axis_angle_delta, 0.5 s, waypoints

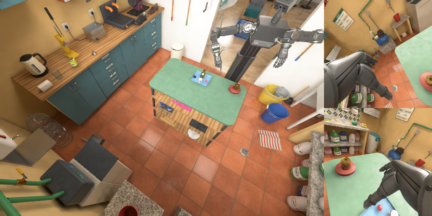R 513 -383 1081, -8 35 -93, 95 30 3, 61, tips 13 -11 103, 13 89 104, 5 37 62, -8 34 55, -18 33 50. L 587 -11 1291, 0 0 -100, -100 0 0, 81, tips 13 10 103, 18 -89 104, 3 -90 105, -11 -90 102, -24 -88 86. Base. Camera 1730 -625 2045, -50 -15 -85, -30 95 0

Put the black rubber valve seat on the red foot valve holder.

right position: 2.7 -11.6 -1.8; rotation: -0.83 -0.05 -0.56 15.6; gripper: 6.1; thumb: 0.0 0.0 0.0; index: 0.0 0.0 0.0; middle: 0.0 0.0 0.0; ring: 0.0 0.0 0.1; little: 0.0 0.0 0.0
left position: 0.0 0.0 0.0
